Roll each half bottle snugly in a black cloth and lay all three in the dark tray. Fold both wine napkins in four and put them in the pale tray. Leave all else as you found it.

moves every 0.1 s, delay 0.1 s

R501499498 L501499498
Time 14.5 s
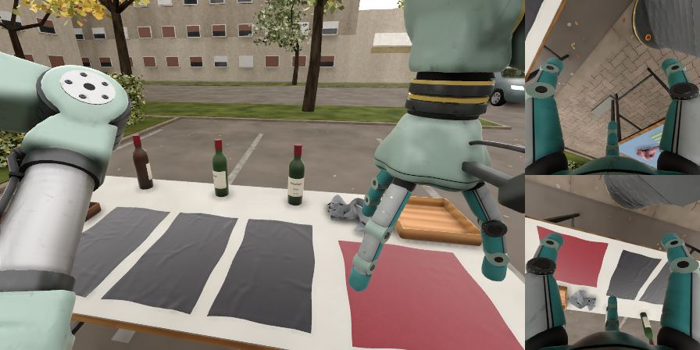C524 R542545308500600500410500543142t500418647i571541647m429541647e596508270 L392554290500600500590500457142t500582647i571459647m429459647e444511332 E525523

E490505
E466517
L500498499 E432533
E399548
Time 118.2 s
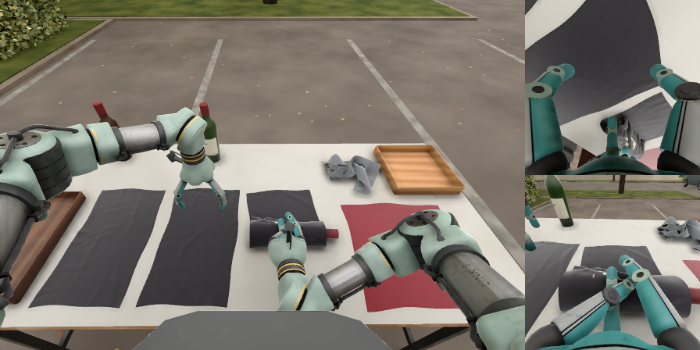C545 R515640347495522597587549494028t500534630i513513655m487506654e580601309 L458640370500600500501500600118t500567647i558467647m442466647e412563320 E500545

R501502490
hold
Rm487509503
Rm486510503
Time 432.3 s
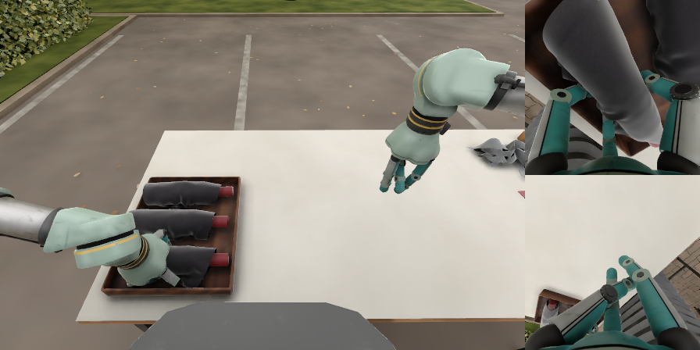C545 R575601348500600500500500400030t500534630i513513655m484508656e623540295 L444637314501597524501476597052t500550647i516480644m483480644e379553297 E500545

Li522499503m480499503
Lt500493500i521502502m484500501
Lt500495500i520502501m486499501
Li517502500m487500500
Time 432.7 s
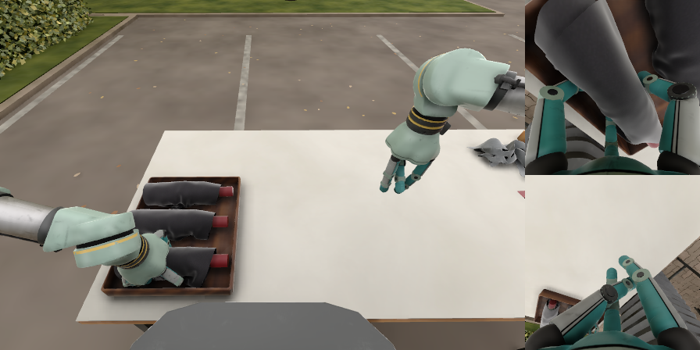C545 R575601348500600500500500400030t500534630i513513655m484508656e623540296 L444637314500597524501476597071t500547647i535477646m464477646e379553297 E500545

Lt500497500i515500500m487500500
Li511500500
L500500499t500500499i510499499m489499499
Lt500500499i507498500m492498500
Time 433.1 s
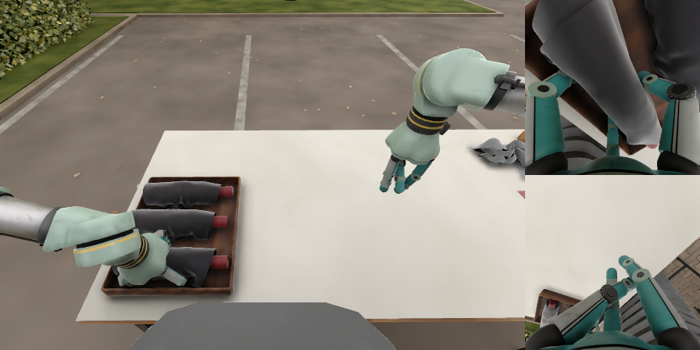C545 R575601348500600500500500400030t500534630i513513655m484508656e623540296 L444637314500597524501476597085t500547647i547476646m455476646e379553297 E500545

Lt500504499i508497499m491497499
L499499498t500505500i505498500m495497500
Lt500508500i506497500m493495500
Li504497500m496496500
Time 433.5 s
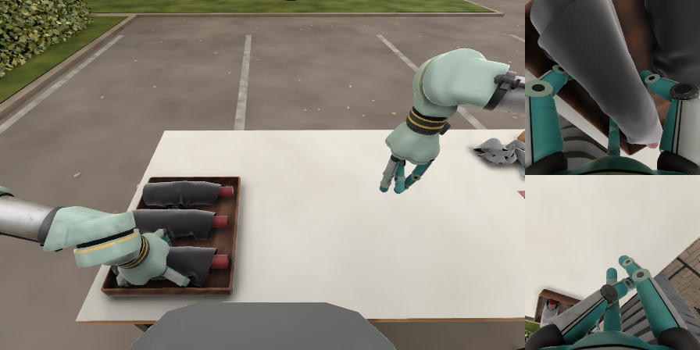C545 R575601348500600500500500400030t500534630i513513655m484508656e623540295 L444636314500597524501476597099t500552646i555474646m447474646e379553297 E500545

Lt500505500i503497500m496496500
Lt500503500i501498500m499496500
Li499498500m500496500
Li497498500m502497500
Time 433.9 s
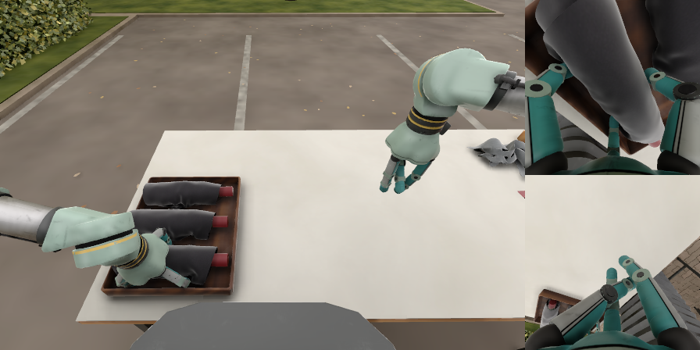C545 R575601348500600500500500400030t500534630i513513655m484508656e623540296 L444636314501597524501476597107t500558646i558472646m444471646e379553297 E500545

Li496498501m503497501
Li495498501m504498501
Li494498501m504499501
Li494498501m505499500
Li494498501m505500500
Li494499500m506500500
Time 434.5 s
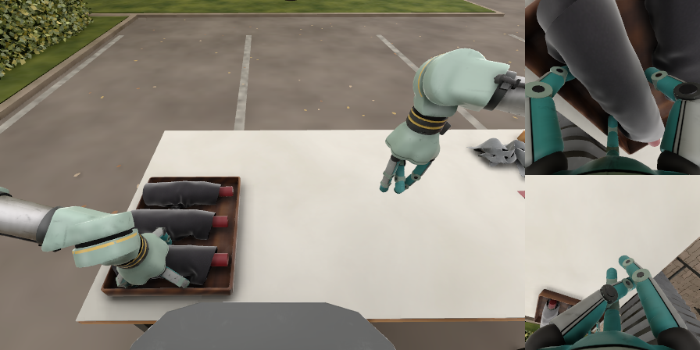C545 R575601348500600500500500400030t500534630i513513655m484508656e623540296 L444636314500597524500476597104t500558646i554470646m447469646e379552297 E500545

L500501499500500500500i494499500
L500499499i494499500
Li495500501m503500501
hold
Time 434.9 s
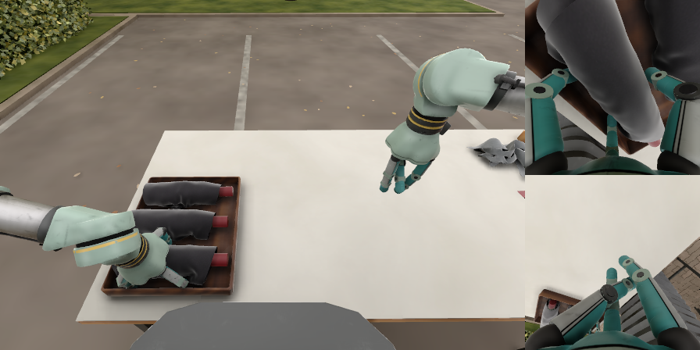C545 R575601348500600500500500400030t500534630i513513655m484508656e623540296 L444636314500597524501476597100t500558646i549469646m451469646e379552297 E500545

Li498501500m501501500
Li499501500
Li500501500m500501500
Li502501500m498501500
Li503501500
Lt500504500i507499500m495498500
Lt500507500i511496500m492496500
L500500499t500507500i511495500
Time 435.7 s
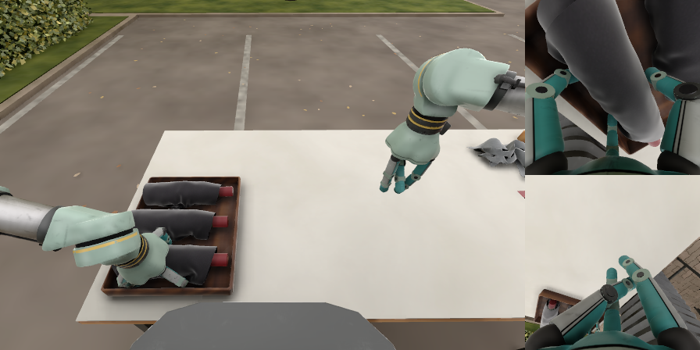C545 R575601348500600500500500400030t500534630i513513655m484508656e623540296 L444636314500597524500476597102t500560646i551471647m449470647e379552297 E500545

L500500499i509496499m493496499
Li506497499
L500499498i504497499m496498499
hold
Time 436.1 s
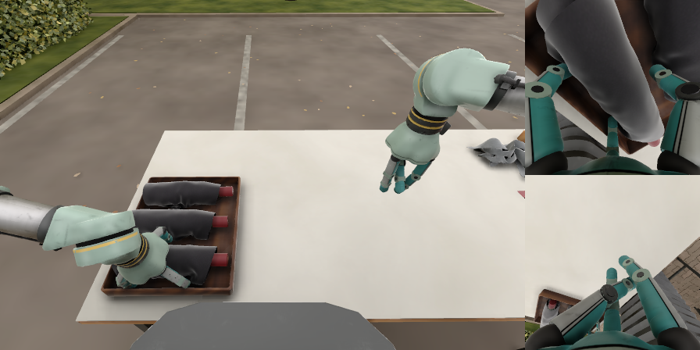C545 R575601348500600500500500400030t500534630i513513655m484508656e623540295 L444636314500597524500476597117t500566646i560467646m443468647e379552297 E500545

L500498498i500499500m498498500
Li499499500
L500497498500500501500i498499500
Li498500500m500498500
Li497500500
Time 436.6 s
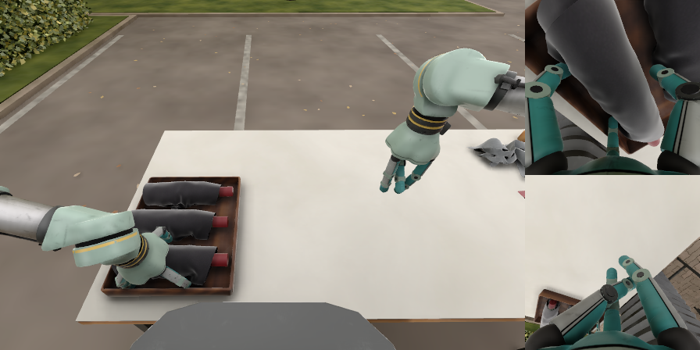C545 R575601348500600500500500400030t500534630i513513655m484508656e623540295 L444636314500597524501476597119t500566646i560466646m441467647e380552298 E500545

hold
Li497500500m501498499
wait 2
Lm501497500
L500497499
L500494498
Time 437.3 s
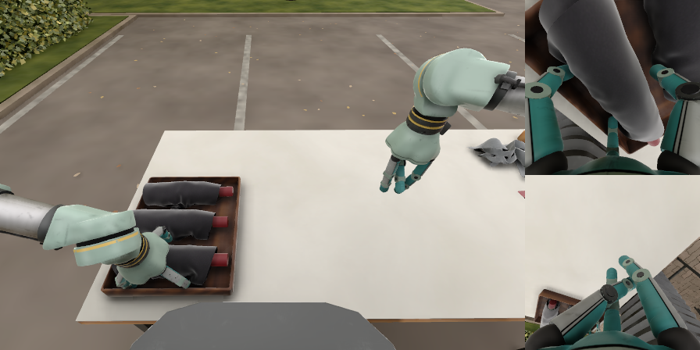C545 R575601348500600500500500400030t500534630i513513655m484508656e623540295 L444635314499597524500476597116t500566646i557467646m443467646e380552298 E500545

L499489498
L499484499500500499500i500501500
L500478501499500499500m500501500
L501471500497500499500
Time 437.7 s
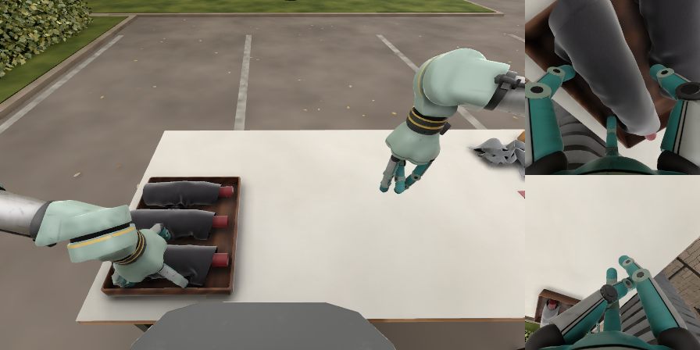C545 R575601348500600500500500400030t500534630i513513655m484508656e623540295 L444631314500597523500477597116t500566646i557467646m443465646e378549296 E500545

L502466500495501500500
L503466499493500500500m500501500
L506468500493500500500t500493500i493504500m506504500e506475502
L509473502494500500500t500488500i489507500m510507500
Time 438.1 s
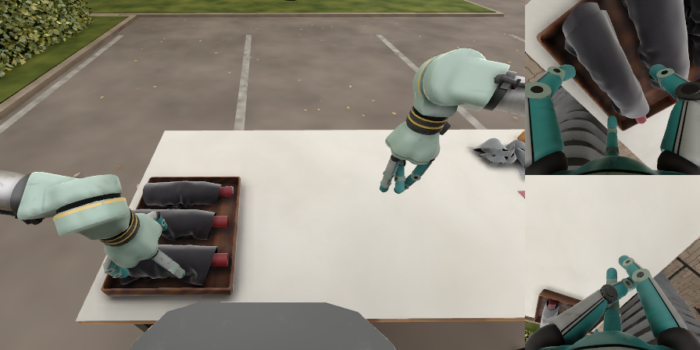C545 R575601348500600500500500400030t500534630i513513655m484508656e623540296 L445619314500599516500484599113t500565646i555468646m444467646e378541295 E500545

L513477505495500500500t500489500i489507500m511507500
L517480507495500500500t500493500i489506500m511507500
L521481510495500500500t500496500i495503500m510505500
L526482513496500500500t500496500i495502500m505503500
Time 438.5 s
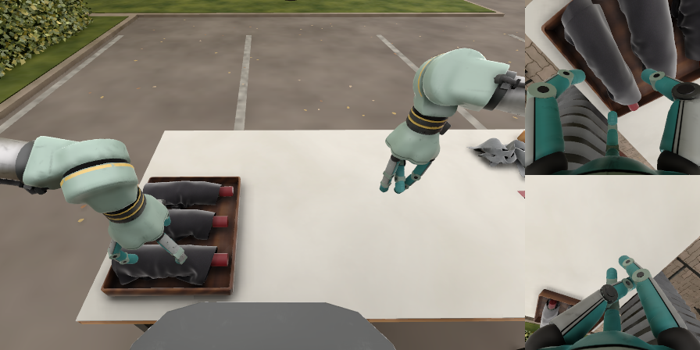C545 R575601348500600500500500400030t500534630i513513655m484508656e623540296 L451611316500600510500490600085t500553647i543475646m457475646e384534300 E500545

L529483515496500500500t500494500i496502500m504502500
L532485516496500500500t500502500i498501500m501501500
L533486517496500500500t500498500i492505499m508505499
L533488517496500500500t500496500i499501500m501501500
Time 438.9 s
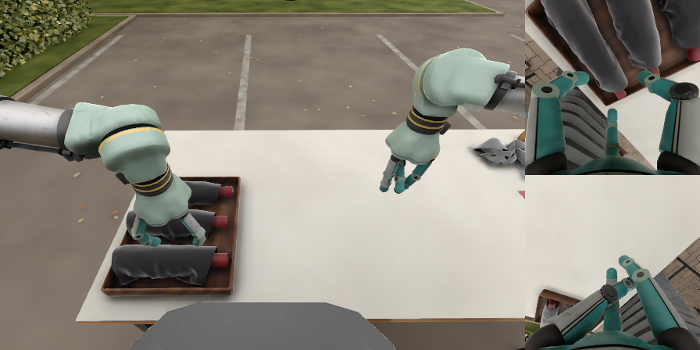C545 R575601348500600500500500400030t500534630i513513655m484508656e623540295 L462606322500600505501495600078t500551647i539477646m462478646e395531308 E500545

L531490517496500499500i496503500m504502500
L529492516497500499500t500499500i499500501m501500501
L528493516t500495500i496502500m504502500
L527494515499500500500t500495500i496502500m503502500
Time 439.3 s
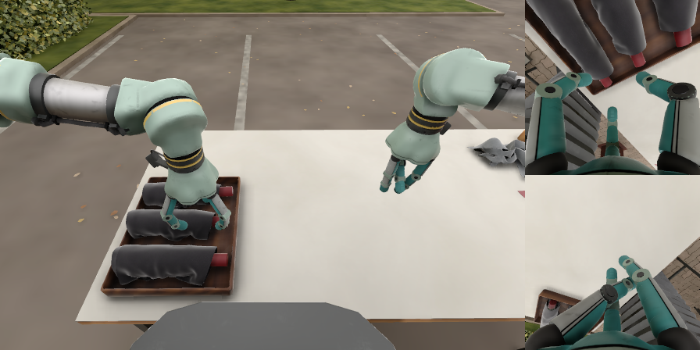C545 R575601348500600500500500400030t500534630i513513655m484508656e623540295 L473603329500600500500500600069t500546647i536479646m465480647e405530314 E500545

L527494516i497502500
L526495516t500495500
L526495517t500497500i497502500m503502500
L526496517t500492498i490506497m511506497
